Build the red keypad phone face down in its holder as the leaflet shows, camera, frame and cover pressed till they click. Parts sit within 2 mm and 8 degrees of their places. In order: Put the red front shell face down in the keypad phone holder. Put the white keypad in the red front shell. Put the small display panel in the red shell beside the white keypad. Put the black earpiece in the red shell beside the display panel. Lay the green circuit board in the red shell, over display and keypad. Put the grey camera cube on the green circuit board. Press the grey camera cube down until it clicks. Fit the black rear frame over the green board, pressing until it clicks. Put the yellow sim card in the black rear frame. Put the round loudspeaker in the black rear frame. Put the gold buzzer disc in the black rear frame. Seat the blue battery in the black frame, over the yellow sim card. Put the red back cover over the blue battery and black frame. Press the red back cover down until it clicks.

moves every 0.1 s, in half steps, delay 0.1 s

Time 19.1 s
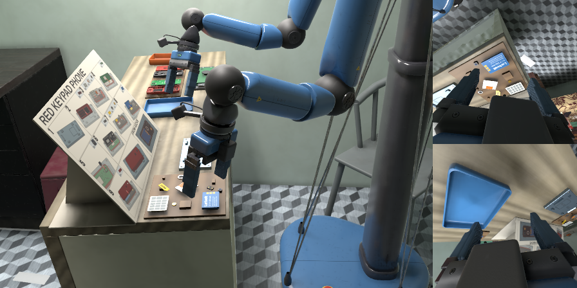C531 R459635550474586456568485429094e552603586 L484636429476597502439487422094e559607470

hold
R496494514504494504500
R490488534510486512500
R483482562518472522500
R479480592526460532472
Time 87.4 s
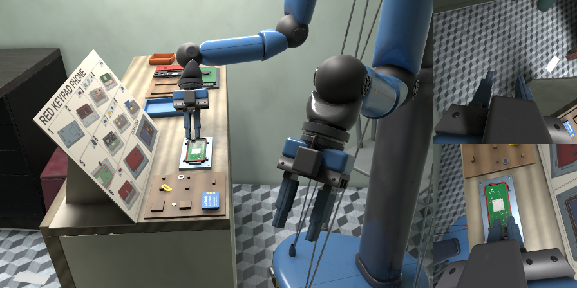C531 R473646497500580440400501501014e549593558 L521613364466582454419500559043e584595451

R500490500
R500492500
hold
R500498500
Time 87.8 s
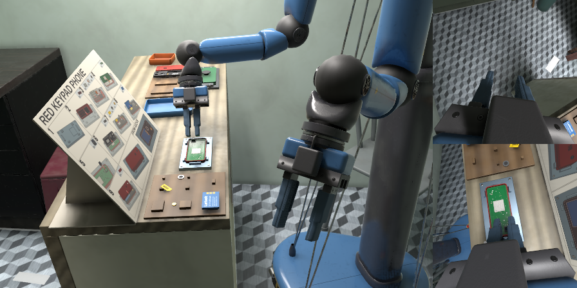C531 R473644497500580440400501501014e549593558 L521613364466582454419500559043e584595451

hold
hold
R500500500500500500486
hold
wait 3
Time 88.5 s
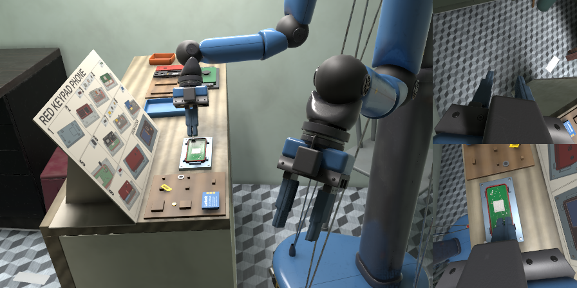C531 R473644497500580440400501501003e549593558 L521613364466582454419500559043e584595451

hold
R500502500
R500506500
R500510500
R500510500
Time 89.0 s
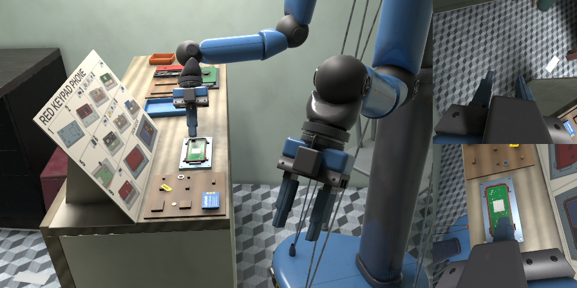C531 R473645497500580440400501501000e549593558 L521613364466582454419500559043e584595451

R500508500
R502512501
R502516501
R501518502
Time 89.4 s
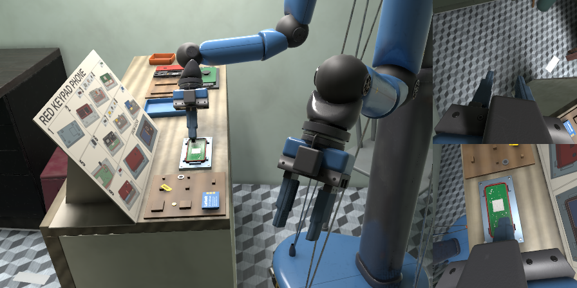C531 R473646497500580440400500501000e548593558 L521613364466582454419500559043e584595451

R500522500502500501500
R500524500
R500526500
hold
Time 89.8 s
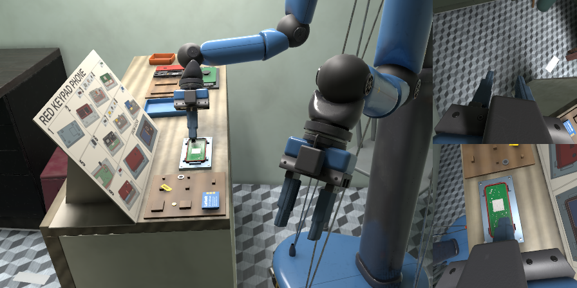C531 R473646497499579439400499501000e549593558 L522613364466582454419500559043e584595451

R500522500
R500516500
R500508500
R500502500
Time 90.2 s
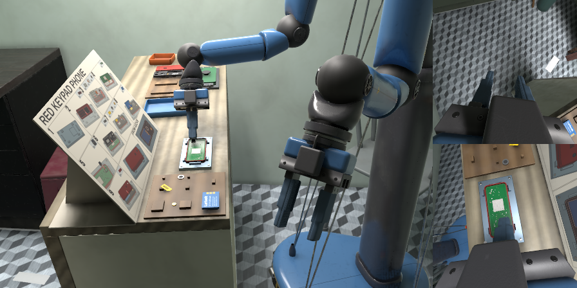C531 R473646497499580439400500501000e549593558 L521613364466582454419500559043e584595451

R500494500
R500486500
R502484501
R502490501
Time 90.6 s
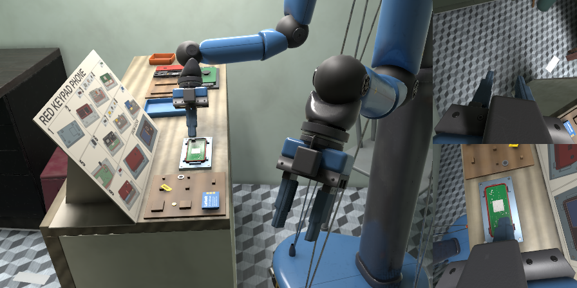C531 R473644497499580440400500501000e549593558 L521613364466582454419500559043e584595451

hold
hold
hold
R499480504
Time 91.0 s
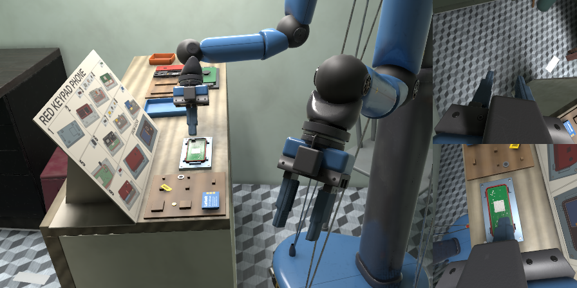C531 R473644497499580440400500501000e549593558 L521613364466582454419500559043e584595451

R496462515500502500500
R489454547500512500500
R480458579502522499540
R473472603504528499540
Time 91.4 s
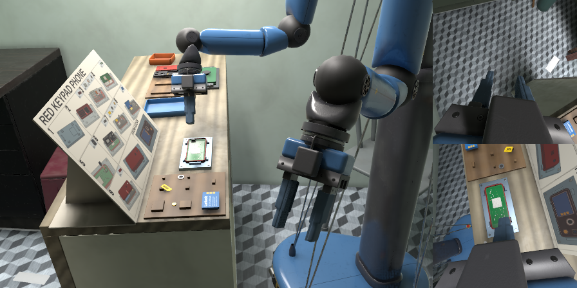C531 R472637502497580440400500505000e550593559 L521613363466582454419500559043e584595451

R469486616504532499540
R468496622504536499540
R467500624504540499540
R467502624505542497540
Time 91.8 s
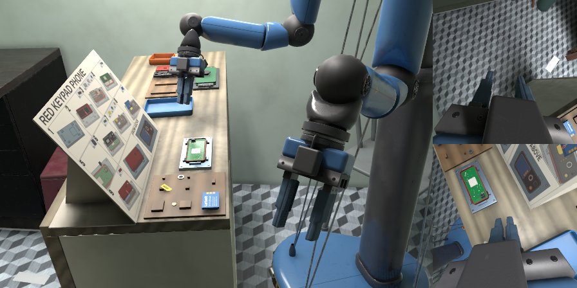C531 R465633530482582446405500532016e554594563 L521613364466582454419500559043e584595451

R467502626505544497540
R467502626507546498500
R467502626507546498500
R464502627505548495500
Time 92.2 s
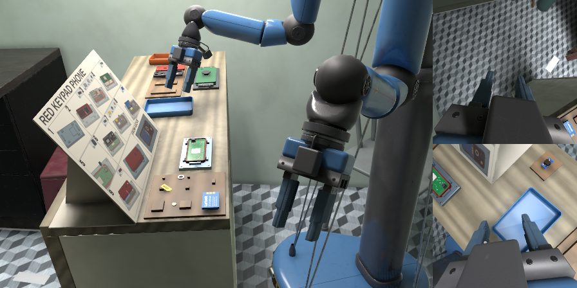C531 R458633553469584455418501558064e555594566 L521613364466582454419500559043e584595451

R464502627505548495500
R466500628505548495500
R468500628504546495500
R468502628504544495500 L500500500
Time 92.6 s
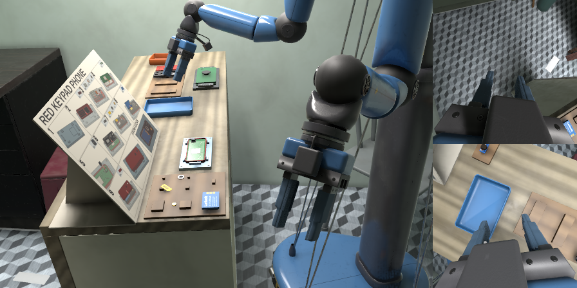C531 R450633584458587473447501585064e550593571 L521613364466582454419500559043e584595451

R469502626504544495500
R469504626503542497500
R469506624503538497500
R472512615503534497500
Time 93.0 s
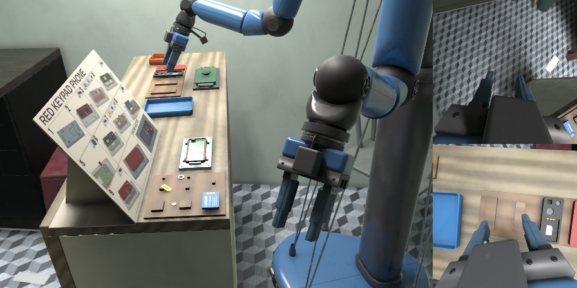C531 R444634612455588488476501597064e541590579 L521613364466582454419500559043e584595451

R476520601503528497500
R482528580501522496500
R485530560501518498500
R489528539500512500500
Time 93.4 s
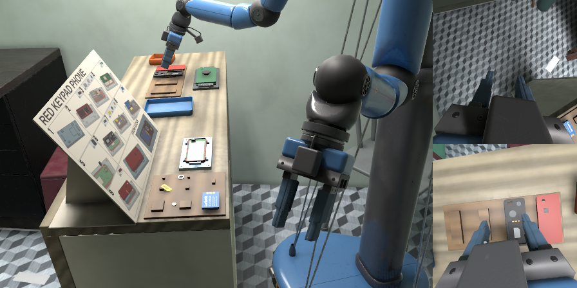C531 R439638630456590497494501600064e532584588 L521613364466582454419500559043e584595451

R495524524502506501500
R499512510
hold
hold
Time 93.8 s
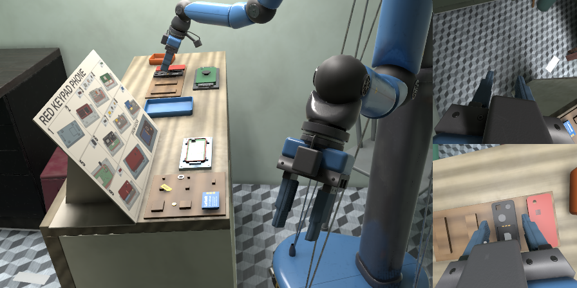C531 R438643636456590500500500600064e529582591 L521613364466582454419500559043e584595451

hold
hold
hold
R499500498
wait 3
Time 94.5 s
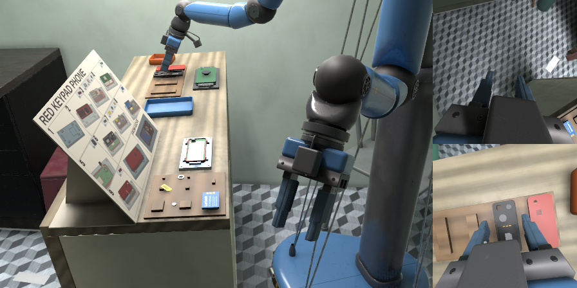C531 R438643636456590500500500600064e529582591 L521613364466582454419500559043e584595451

R500508500500502500500
R500516500
R500520500
R500518500
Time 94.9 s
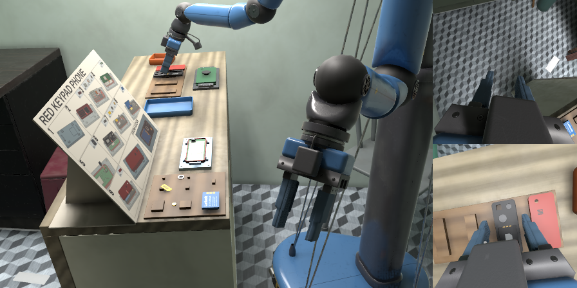C531 R438645636456590500500500600064e529582591 L521613364466582454419500559043e584595451

R500514500
R500510500500500500497
hold
hold
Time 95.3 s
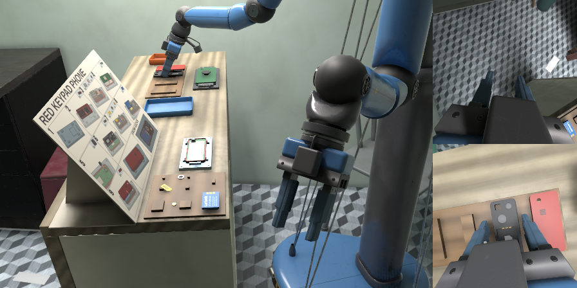C531 R438648636456590500500500600064e528582591 L521613364466582454419500559043e584595451

hold
R500500500500500500497
hold
R500500500500500500497
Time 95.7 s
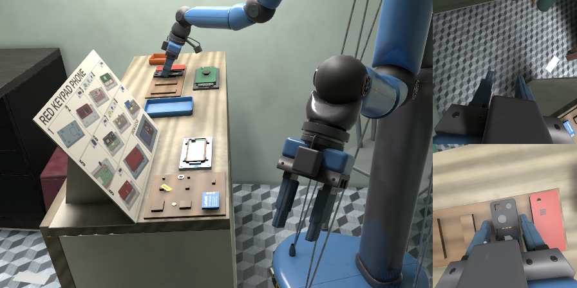C531 R438648636456590500500500600058e528582591 L521613364466582454419500559043e584595451

hold
R502498501500500500497
hold
R500500500500500500497
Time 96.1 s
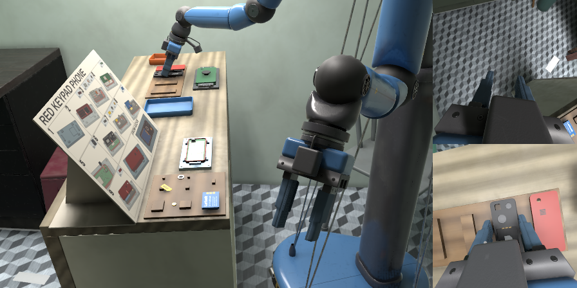C531 R438648636456590500500500600052e528582591 L521613364466582454419500559043e584595451

hold
R500500500500500500497
hold
R500498500
R500490500
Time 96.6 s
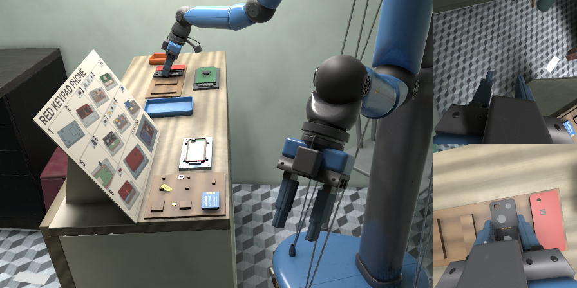C531 R438648636456590500500500600048e528582591 L521613364466582454419500559043e584595451

R501480498
R504468487500502500500
R509460467500506500500
R516464436500514500500
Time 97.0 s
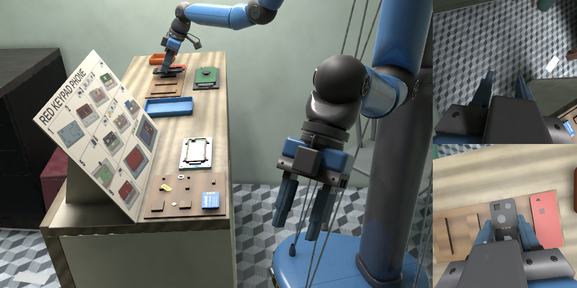C531 R438643634456590501502500600048e530583590 L521613364466582454419500559043e584595451

R522474407500522500500
R526488391500528500500
R528496387500530500500
R528500387500532500500
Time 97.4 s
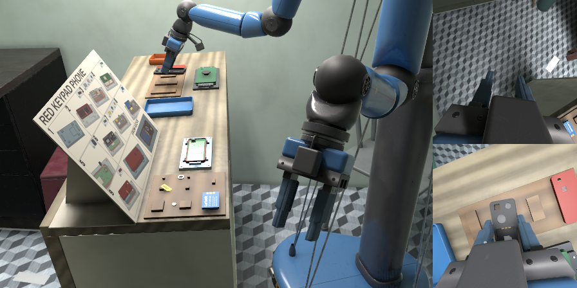C531 R443638614457590509519500598048e540590578 L521613364466582454419500559043e584595451

R528500387498536499500
R527500389498538499500
R527500389500538500500
R527502389500540500500
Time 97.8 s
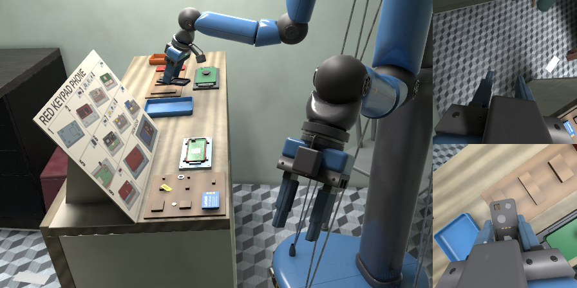C531 R449638589461590520545500589048e550593567 L521613364466582454419500559043e584595451

R529500388498542499500
R529500388498542499500
R528500387498542499500
R528502387498542499500
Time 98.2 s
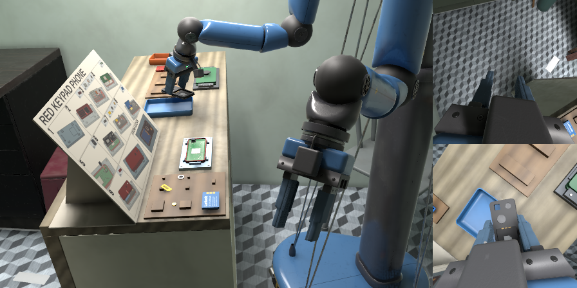C531 R456638564469590531570500571048e552594562 L521613364466582454419500559043e584595451

R529502388498542499500
R531500388498540499500
R530500386498540499500
R530500386498540499500
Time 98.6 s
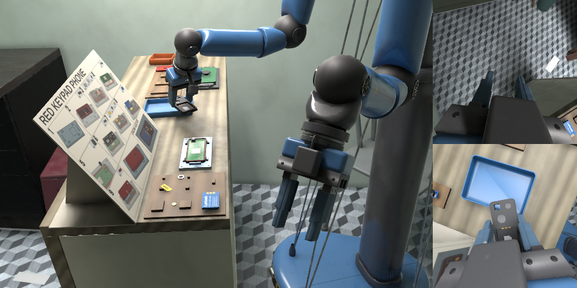C531 R462638540479590539589500546048e546592554 L521613364466582454419500559043e584595451

R532500386498538499500
R532500386498536499500
R529502388498534499500
R527504395498528499500
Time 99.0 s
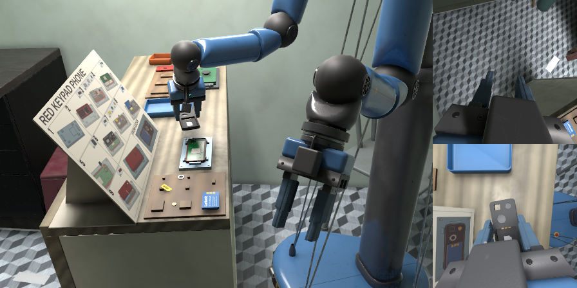C531 R469639515491590543598501520048e538587541 L521613364466582454419500559043e584595451

R524508407498524499500
R521512425498518499500
R516516442498514499500
R510516463498510499500
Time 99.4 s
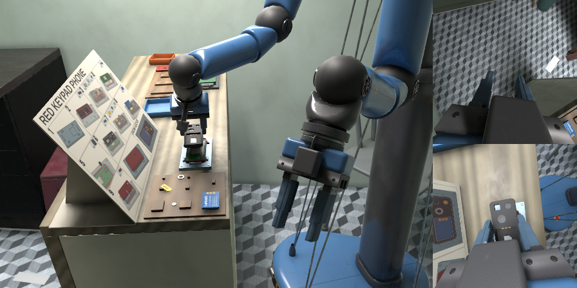C531 R474641496498590544600501503048e532579528 L521614363466582454419500559043e584595451

R506514479
R503510490500502500500
R501506496
hold
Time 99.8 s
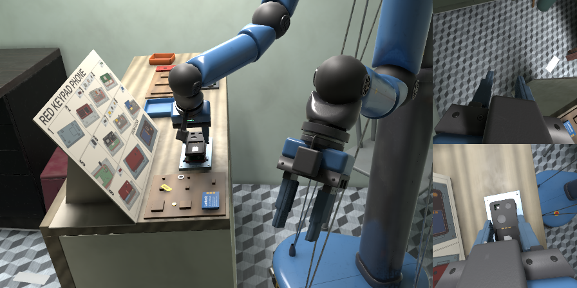C531 R475644491500590544600500499048e529576523 L521613364466582454419500559043e584595451

hold
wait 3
R499498502
hold
R501500502
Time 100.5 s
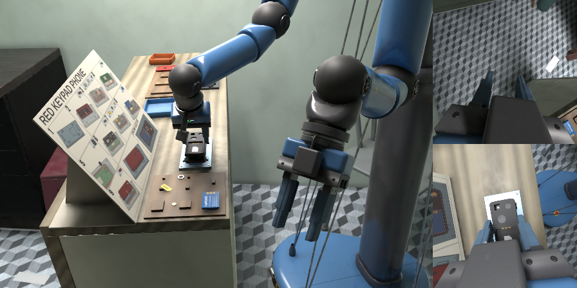C531 R475644491500590544600500500048e529576523 L521613364466582454419500559043e584595451

hold
hold
R500506500
R498512499
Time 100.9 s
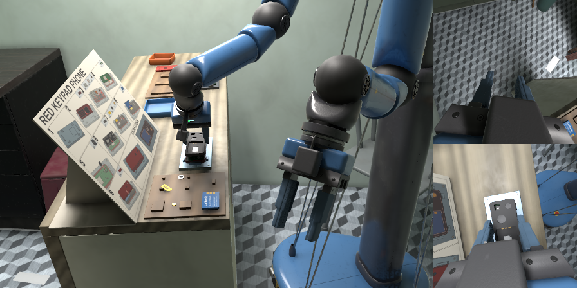C531 R476644492500590544600500500048e529576523 L521613364466582454419500559043e584595451

R500514500
R500512500
R500512500
R500512500
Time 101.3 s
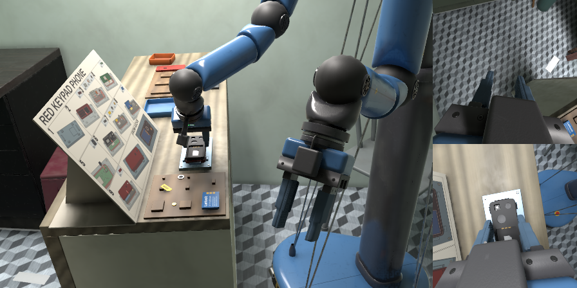C531 R475647492500590544600500500048e529575523 L521613364466582454419500559043e584595451

R500518500
R500524500
R501530502
R501534502
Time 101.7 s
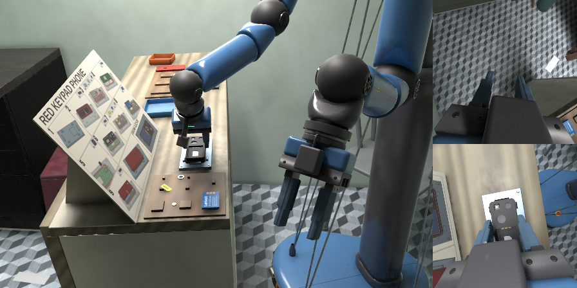C531 R475648491500590544600501499048e528574521 L521613364466582454419500559043e584595451

R501536502
R501540502
hold
hold
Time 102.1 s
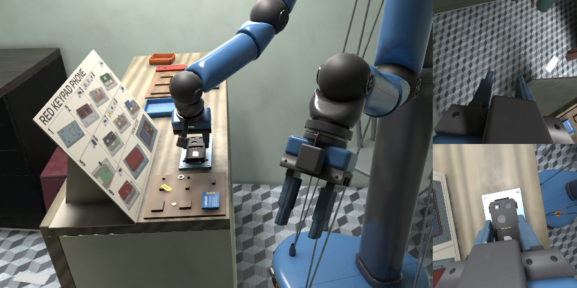C531 R475648491500589545600501499048e527572520 L522613364466582454419500559043e584595451

R501530502
R501520502
R501508502
R501498502498500499512
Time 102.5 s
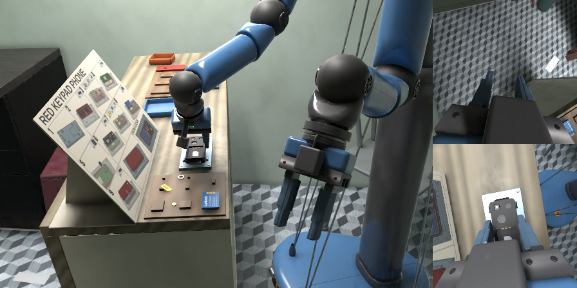C531 R475648491500590544600500499048e527573521 L521613364466582454419500559043e584595451

R501496502
hold
hold
hold
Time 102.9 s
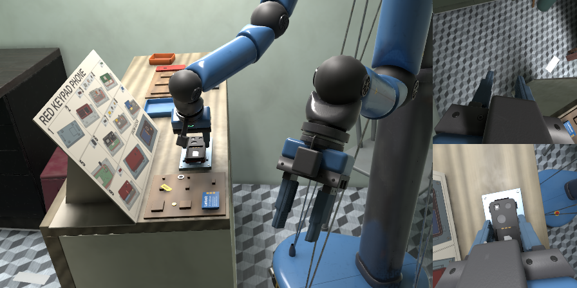C531 R475647491500590544600500499058e529575522 L521613363466582454419500559043e584595451

hold
hold
hold
hold
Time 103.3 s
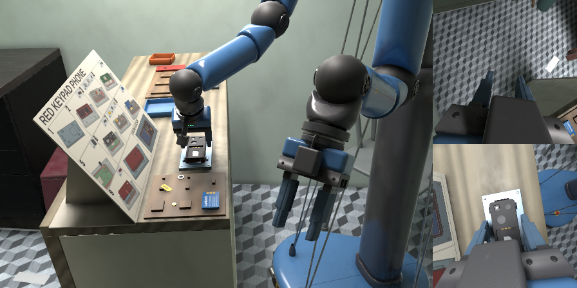C531 R475647492500590544600500499060e529575522 L521613364466582454419500559043e584595451

hold
R501500498
hold
hold
hold
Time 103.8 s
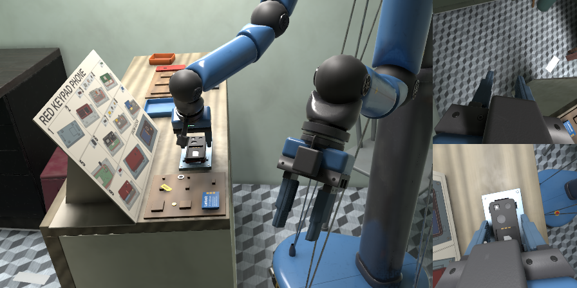C531 R476647491500590544600500499060e528575522 L521613364466582454419500559043e584595451

R500492500 L484504518498504499500
R499482504 L467508543498512499500
R487474515496496499500 L448510566496524499500
R472472532493492496500 L435514584494534500479
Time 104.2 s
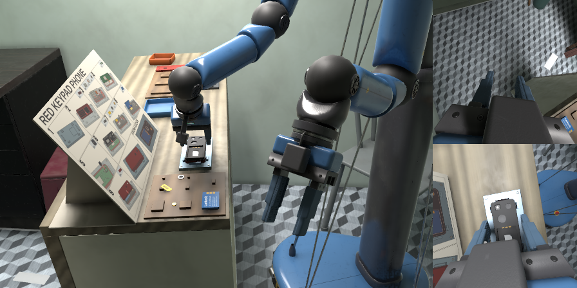C531 R475645492500590543600500500060e529575523 L516615370464582455423501564043e585595453

R456468552490488493500 L425518595492540500500
R443462569486484492500 L419518602489546501500
R439460585483480493500 L419518604489552501500
R438462595482476497500 L420518606491556502500
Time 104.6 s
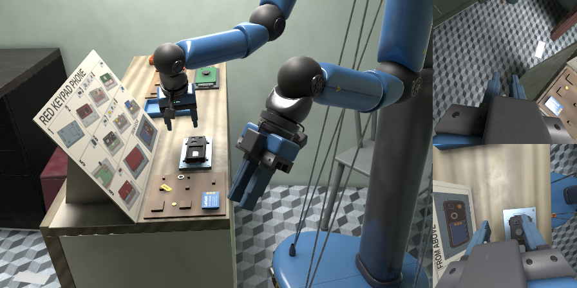C531 R465637504500594534599496511060e528579531 L499619391451579463447507585022e589595458

R443464600484476500500 L420518606491558504500
R450466604485476500500 L420518606490558506500
R458468606487474503500 L420520606490558507500
R461470610490474507500 L420522606492560508500
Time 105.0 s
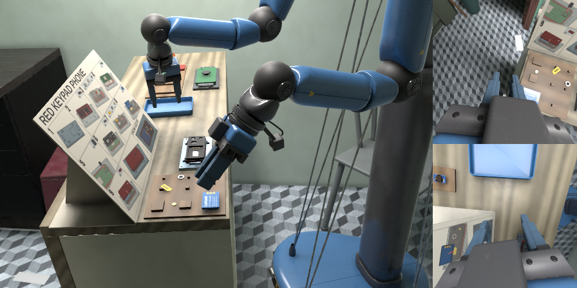C531 R454630523497597523596497527060e527583544 L484622411438576479482512598022e590595458

R468472614493474509500 L421526604493558509500
R475472618495474509500 L424532601493554509500
R483472618497474512500 L432540593494546507500
R492474618500474515500 L442546579496540507500
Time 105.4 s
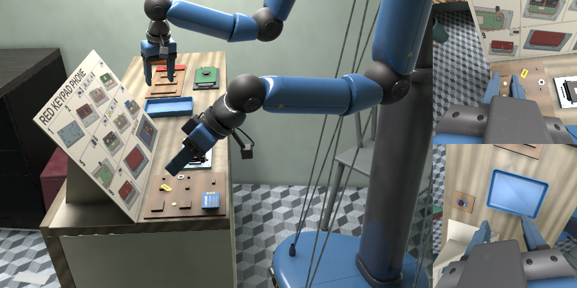C531 R447623548487598515589505545060e530586556 L467628434430572502523519596022e584595457

R500474618504474516500 L456548560498532506500
R508476621506476514500 L467546543499522504500
R516478619510476515500 L478536527499514504500
R525478619515476514500 L487526517499510502500
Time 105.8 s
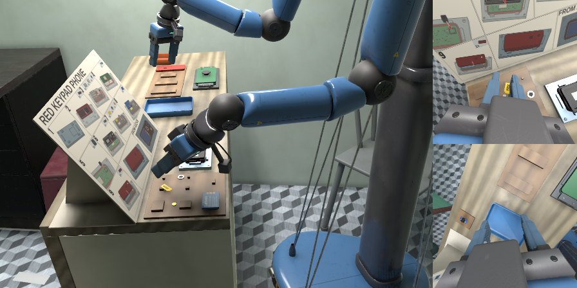C531 R446618575474596512578513562060e536590565 L457639448430569517544522587022e576594455

R533480617517476515500 L495514509
R540482615521476514500
R547488607523478513500
R550490595524480511500
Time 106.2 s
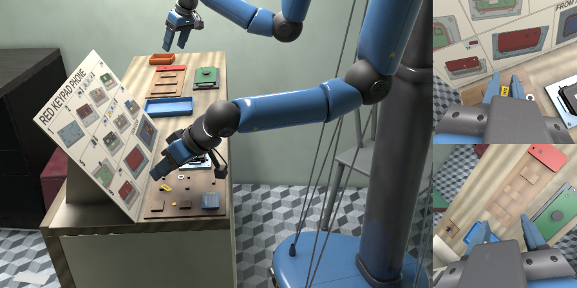C531 R454613604459589518561512578060e546592570 L455643450430569520548523585022e573594455

R547496578523484508500
R541500559519488505500
R531506544515492504500
R522506531512496503500
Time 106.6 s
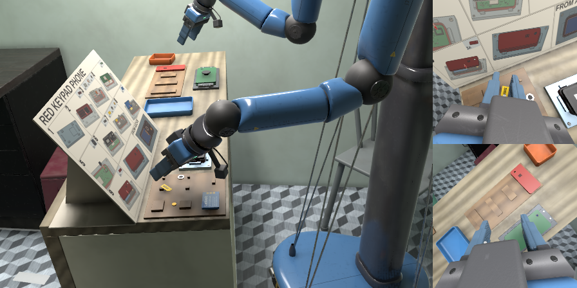C531 R464613620451583526551503586060e557594570 L455642450430569520548523585022e574594455

R512506516506498500500
hold
hold
hold
L502508501503502497500
